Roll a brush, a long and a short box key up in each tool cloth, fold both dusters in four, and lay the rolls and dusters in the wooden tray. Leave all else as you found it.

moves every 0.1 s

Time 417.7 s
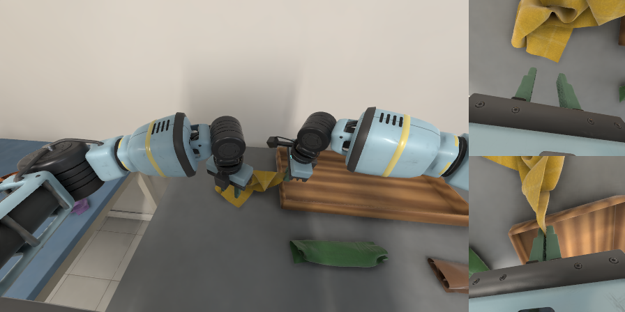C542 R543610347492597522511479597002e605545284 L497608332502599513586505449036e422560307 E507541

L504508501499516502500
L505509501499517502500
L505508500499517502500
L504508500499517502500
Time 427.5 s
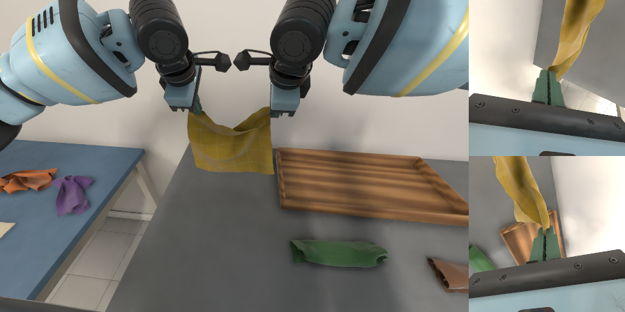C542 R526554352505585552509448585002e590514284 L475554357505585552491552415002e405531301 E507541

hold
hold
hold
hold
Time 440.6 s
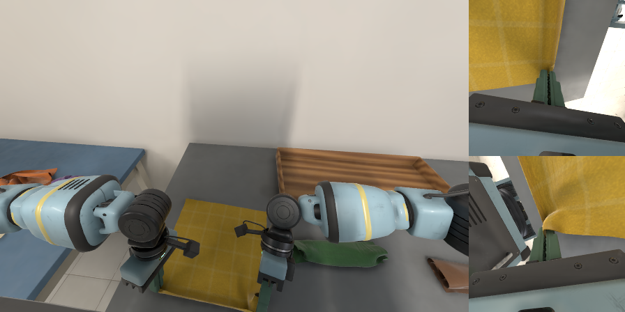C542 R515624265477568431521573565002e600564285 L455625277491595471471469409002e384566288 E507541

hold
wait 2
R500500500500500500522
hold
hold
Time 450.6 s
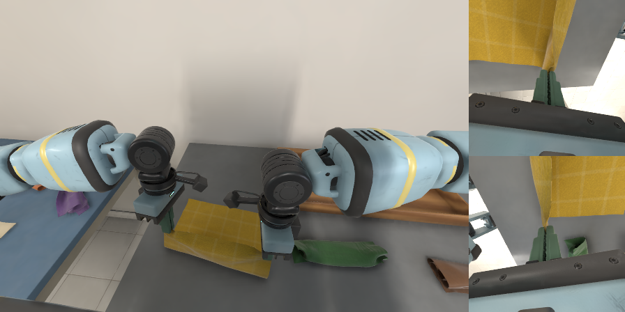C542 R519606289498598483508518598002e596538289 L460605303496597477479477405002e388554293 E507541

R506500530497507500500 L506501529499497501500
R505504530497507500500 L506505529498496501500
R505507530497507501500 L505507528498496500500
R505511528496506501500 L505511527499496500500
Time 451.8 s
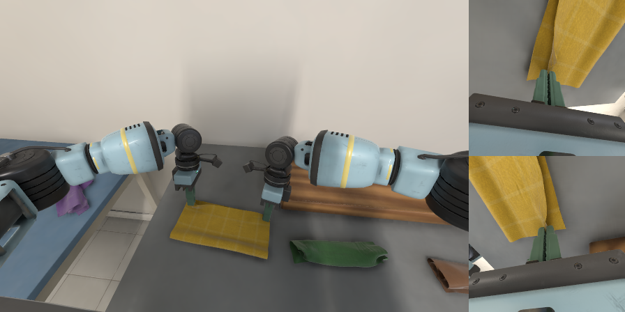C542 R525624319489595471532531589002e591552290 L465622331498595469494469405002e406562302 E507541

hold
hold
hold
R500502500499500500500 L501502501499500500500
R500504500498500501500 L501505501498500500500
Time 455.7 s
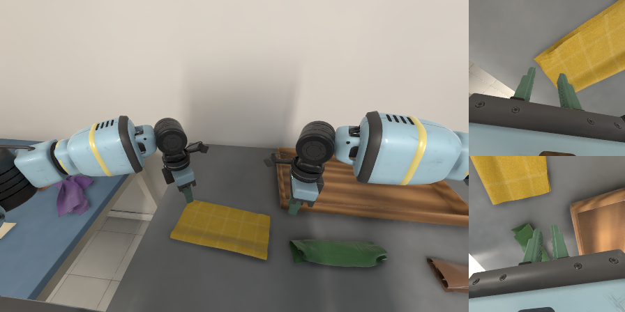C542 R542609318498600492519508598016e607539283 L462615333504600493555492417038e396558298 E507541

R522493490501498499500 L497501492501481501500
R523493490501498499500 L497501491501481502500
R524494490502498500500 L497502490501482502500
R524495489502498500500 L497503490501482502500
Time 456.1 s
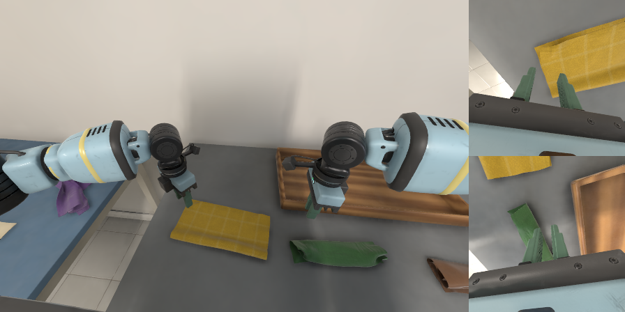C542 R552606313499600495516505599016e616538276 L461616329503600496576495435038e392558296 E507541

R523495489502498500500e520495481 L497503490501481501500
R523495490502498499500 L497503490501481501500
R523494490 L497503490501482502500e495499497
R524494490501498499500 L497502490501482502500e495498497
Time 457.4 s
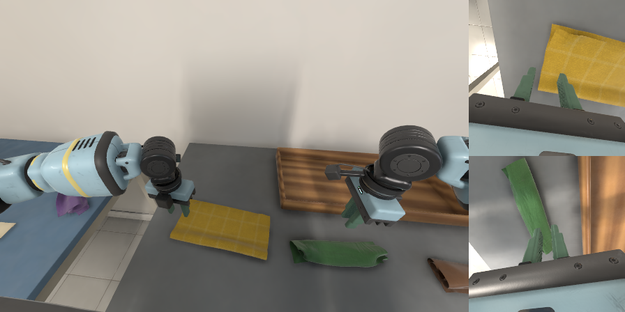C542 R570601305500600500511500599016e631536259 L459618321500600500598500478038e388559292 E507541

L501509503499499496500
L501514504499500495500
L501517504499500495500
L501516503500500497500
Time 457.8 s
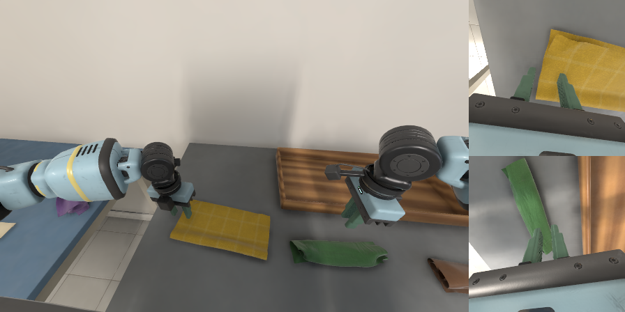C542 R570601305500600500511500599016e631536259 L459624323507600498598493479038e387562291 E507541

L501512501500500498500
hold
hold
L500500500
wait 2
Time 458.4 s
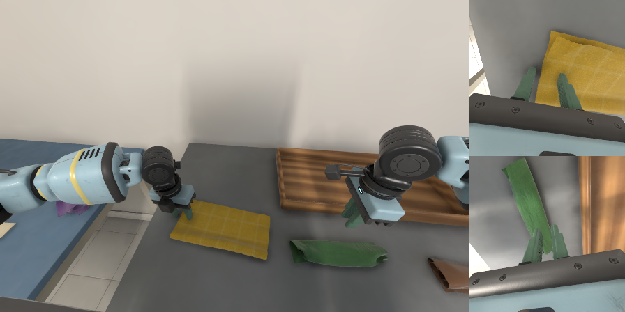C542 R570601305500600500511500599016e631536259 L459627323508600498597492479038e387564290 E507541

L500502500
L500503500
L501504500
L501504500
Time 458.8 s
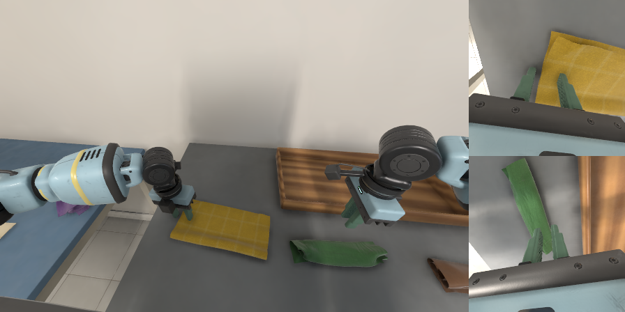C542 R570601305500600500511500599016e631536259 L459627323508600498598492479038e387564290 E507541

hold
hold
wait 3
L500503500500500499494
hold
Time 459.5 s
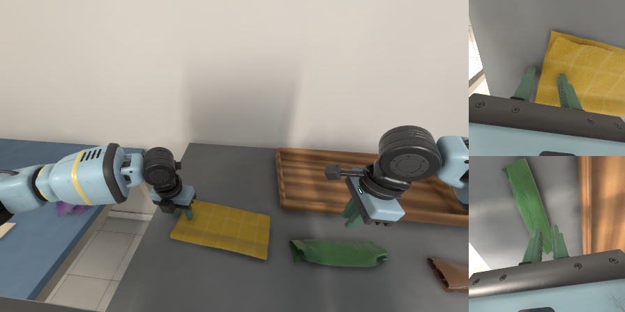C542 R570602305500600500511500599016e631536259 L459627323507600499598493479036e387564290 E507541

hold
L502503499499501499494
hold
L503503499499500499494
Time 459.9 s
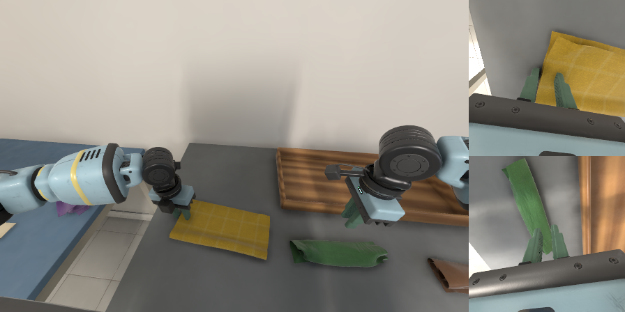C542 R570601305500600500511500599016e631536259 L459627323507600499598493479027e387564290 E507541

hold
L502502499500501499494
R500500500 L502503499
L501503500500500500494
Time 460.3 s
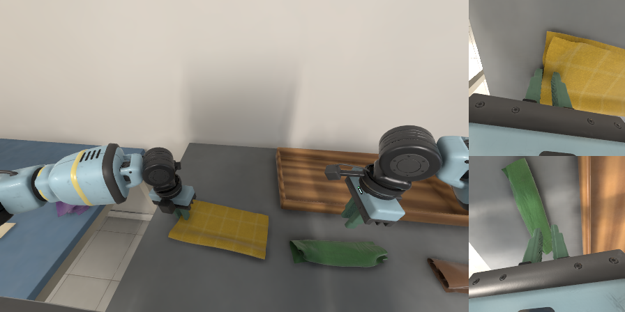C542 R570601305500600500511500599016e631536259 L459627323508600499597492479017e387564290 E507541

hold
L501504499499500500496
hold
L500503499500500500497
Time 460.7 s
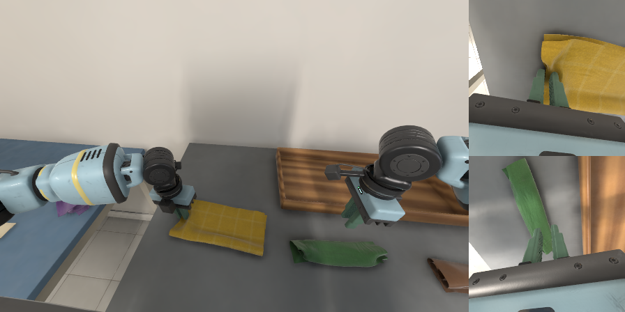C542 R570601305500600500511500599016e631536259 L460627323508600498597492479010e387564291 E507541

hold
L499504499499500500497
hold
hold
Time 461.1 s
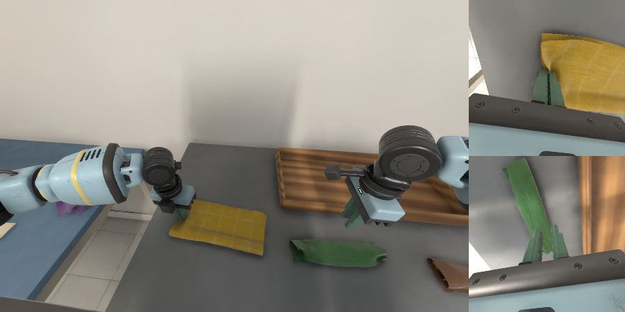C542 R570601305500600500511500599016e631536259 L460627323508600498597491479002e387564290 E507541

hold
hold
L499503500500500501504
hold
L499504500
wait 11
L501497500
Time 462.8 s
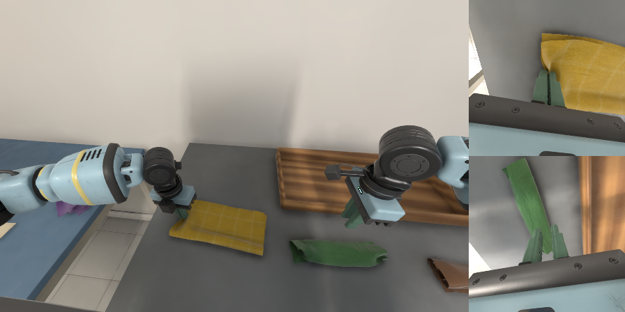C542 R570601305500600500511500599016e631536259 L460627323508600499597492479002e387564291 E507541

L503493499500500502500
L506487499501500503500
L507482498501500503500
L508479498500500503500
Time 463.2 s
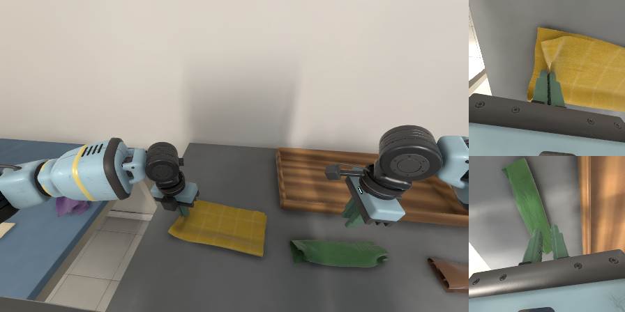C542 R570601305500600500511500599016e631536259 L462622322504600499598496479002e389562293 E507541

L507480498500500504500
L506484499
L505489499501500502500
L502494500
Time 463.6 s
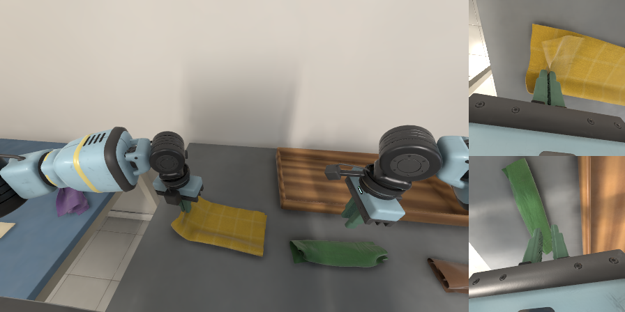C542 R570601305500600500511500599016e631536259 L465615322500600500598500479002e393559295 E507541

hold
L500500500
hold
L500501500
L498503500499500498500
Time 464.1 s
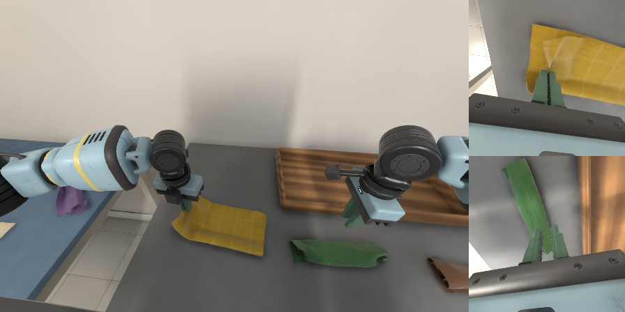C542 R570601305500600500511500599016e631536259 L465614322500600500598500479002e393559296 E507541

L495507501498500495500
L493511503498499491500
L492514503498499489500
L492516503498500490500
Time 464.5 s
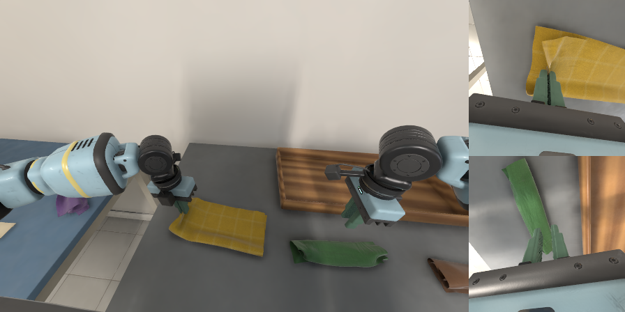C542 R570601305500600500511500599016e631536259 L462619323513599497597486480002e387562291 E507541

L494516502498500491500
L497513501498500492500
L498510501499500494500
hold
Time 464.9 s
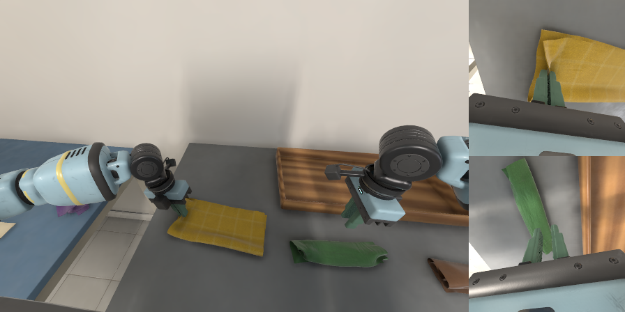C542 R570601305500600500511500599016e631536259 L460625323523597495595476480002e383565286 E507541

L500502500
hold
hold
L500500500
L500500500499500500514
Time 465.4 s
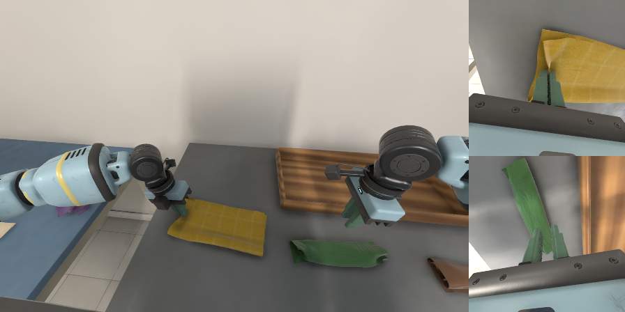C542 R570601305500600500511500599016e631536259 L460625323523597495595476480002e382565286 E507541

hold
hold
hold
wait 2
L497494501501500501500
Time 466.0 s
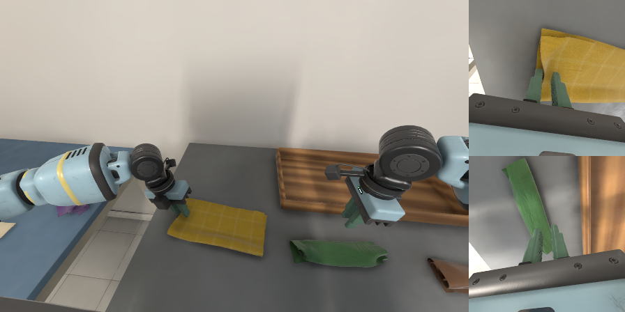C542 R570601305500600500511500599016e631536259 L460625323523597494595476480016e383565286 E507541

L493489502502501503500e498490501
L491487502502501504500
L492488502501500504500
L495492501500500503500
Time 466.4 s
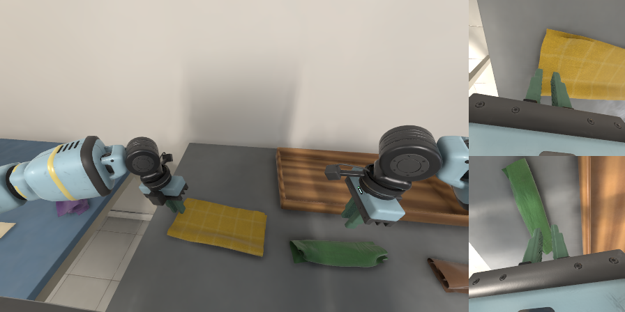C542 R570601305500600500511500599016e631536259 L457620324519598497596481479016e382562286 E507541

hold
hold
hold
L508497499501500501524
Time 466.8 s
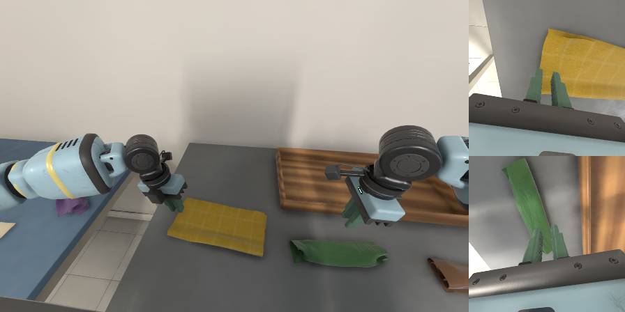C542 R570601305500600500511500599016e631536259 L457619324517598496596482479016e382561287 E507541

L518493497501500503500
L528488494501500505500
L535487492501500506500
L539491491502500506500
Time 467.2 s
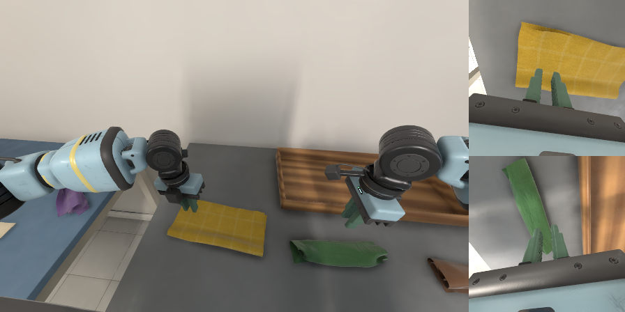C542 R570601305500600500511500599016e631536259 L470614321510600498597490479024e391561294 E507541

L540497491501499505500e538498522
L540502491501500504500e539500520
L541504491501500503500e540502517
L541506490501500503500
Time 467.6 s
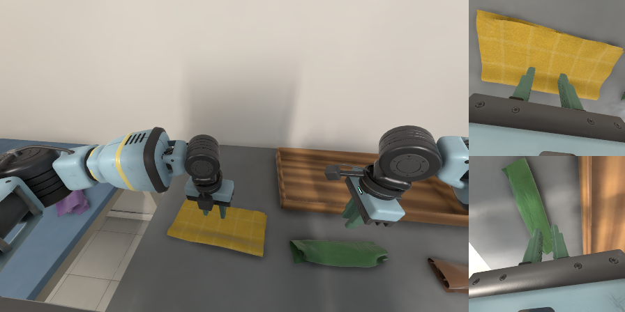C542 R570601305500600500511501599016e631536259 L488615318504600499598496479040e409561303 E507541

L542504491501500503500
L541506491500500503500
L541506491501500502500
L541505491501500502500
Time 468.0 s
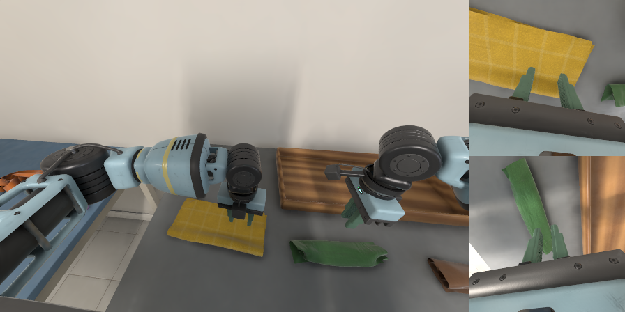C542 R570601305500600500511500599016e631536259 L506617314499600500598501479040e428563308 E507541

L540505491501500503500e544499502
L532504493
L523502495501500501500
L511501498
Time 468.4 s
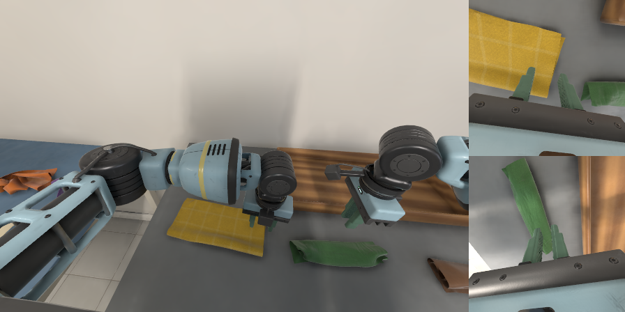C542 R570601305500600500511500599016e631536259 L519619311496600501598504479040e444563308 E507541

L503501499
hold
L500500500
hold
L500503502
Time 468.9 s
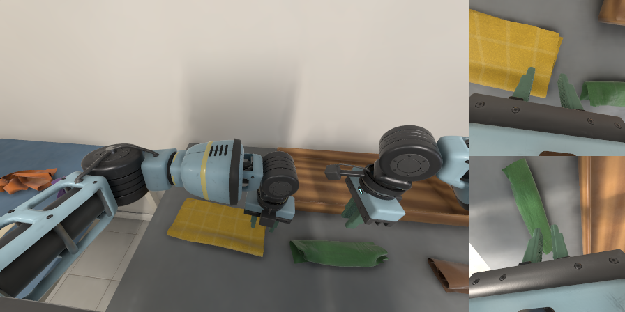C542 R570601305500600500511500599016e631536259 L519619311496600502598504479040e445563308 E507541

L499508503499501501500
L499513504
L499516504500501500500
L499514502
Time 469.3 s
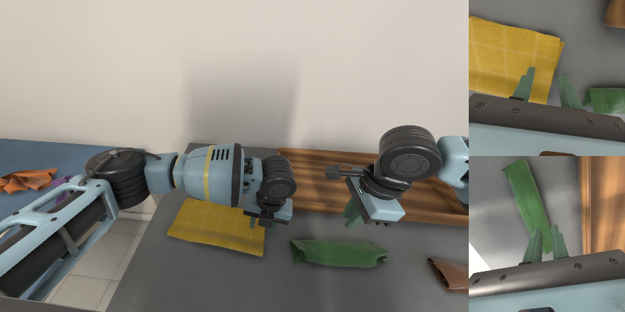C542 R570601305500600500511500599016e631536259 L519624313495600501597505478040e445565307 E507541

L500510501
L500505500
L500502500
hold
hold
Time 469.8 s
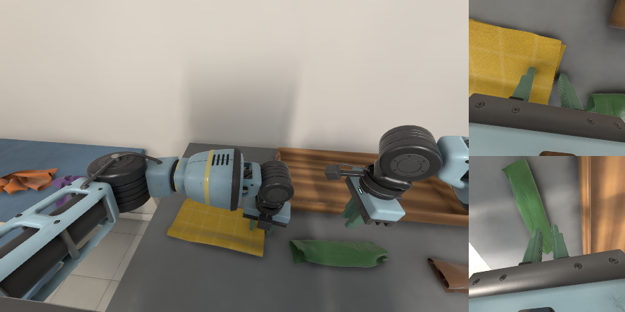C542 R570601305500600500511500599016e631536259 L519627313495600501597505478040e445567307 E507541

hold
L500502500
L500503500
L500504500
L500505500
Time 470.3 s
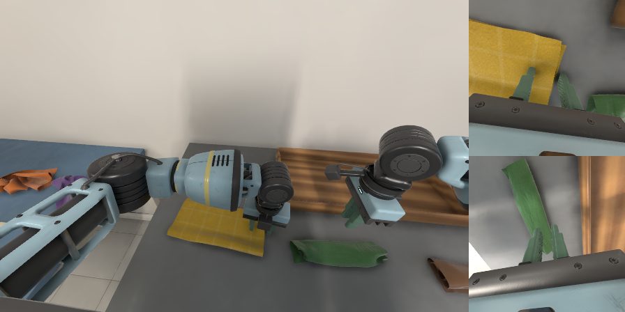C542 R570601305500600500511500599016e631536259 L519628313496600501597505478040e445567307 E507541

hold
L500504500
hold
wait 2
L500504500500500500495
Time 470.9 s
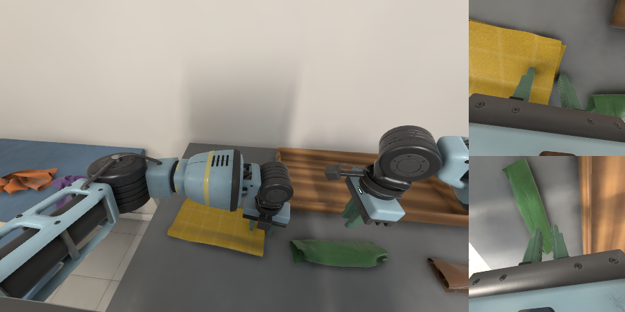C542 R570601305500600500511500599016e631536259 L519628313496600501597504478040e445567307 E507541

hold
L499504500500500501495
hold
L500504500499500500495
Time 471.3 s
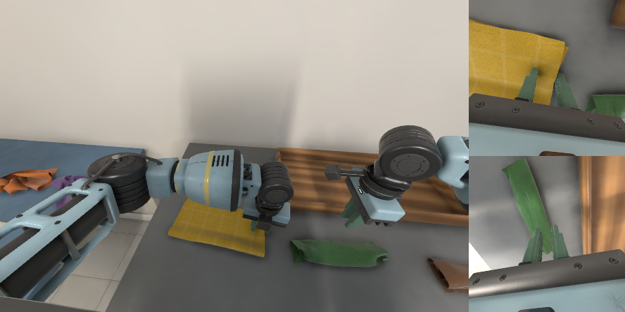C542 R570601305500600500511500599016e631536259 L519628313496600501597505478030e445567307 E507541

hold
L500503500500500500495
L500504500
L501504499500500500495
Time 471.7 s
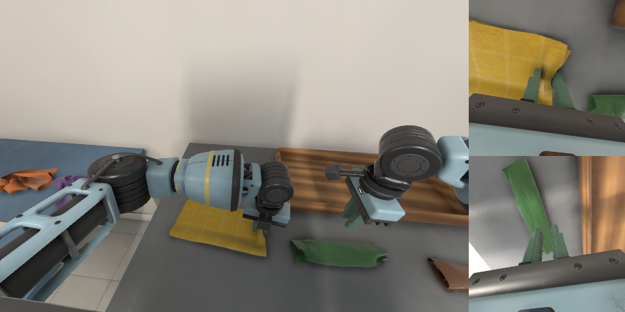C542 R570601305500600500511500599016e631536259 L519628313495600501597505478021e445567307 E507541

hold
L501504500499500499495
hold
L500504499500500500497
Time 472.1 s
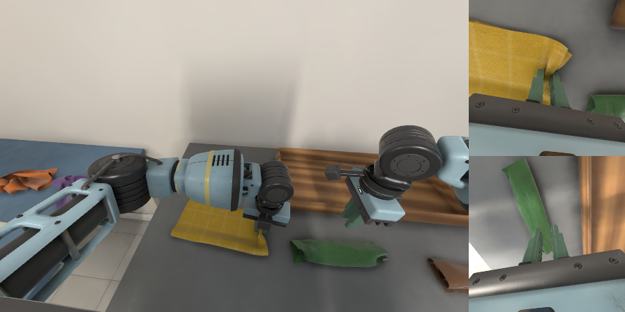C542 R570601305500600500511500599016e631536259 L519628313495600501597505478012e445568307 E507541

hold
L500504499500500500497
hold
hold
